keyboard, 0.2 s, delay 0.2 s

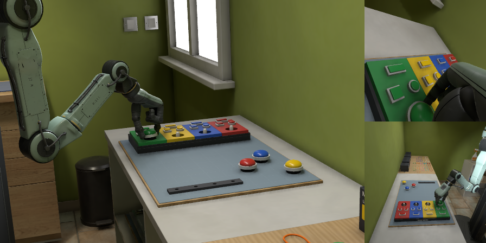R -140 498 1922, 8 99 -8, 71 0 70, 29, tips 19 22 148, 19 87 150, 8 54 75, -14 52 67. Base. Camera 572, -1 24 97, 100 5 0

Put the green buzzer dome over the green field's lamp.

> x15
